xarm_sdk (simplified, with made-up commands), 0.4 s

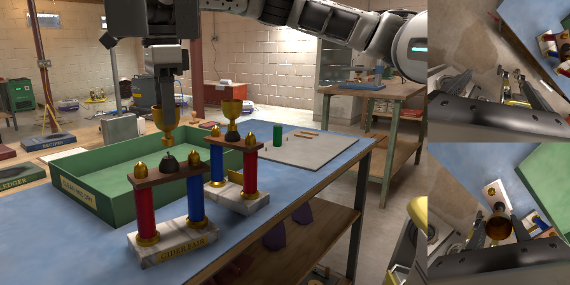R 513 -15 1125, 0 0 -100, 50 -86 0, 51. L 395 289 1262, 0 0 -100, 0 -100 0, 110. Base. Camera 316 516 1245, 19 -93 -30, -98 -19 -3
right.set_servo_cartesian([512.8, -14.9, 1125.4, 179.9, 0.1, 30.2])
right.set_gripper_position(391)
left.set_servo_cartesian([395.5, 288.7, 1262.2, -180.0, -0.1, 0.0])
left.set_gripper_position(850)
base.move(0.0, 0.0, 0.0)

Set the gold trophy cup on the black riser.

right.set_servo_cartesian([513.1, -14.6, 1120.7, 179.9, 0.0, 30.0])
right.set_gripper_position(361)
base.move(0.0, 0.1, 0.0)
